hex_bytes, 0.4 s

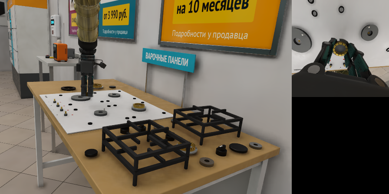R -259 257 1055, 0 100 1, 17 1 -99, 38. Base. Camera 344, 2 24 97, 100 -7 0

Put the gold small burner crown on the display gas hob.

A44B488617FF8163AAFFF800800800
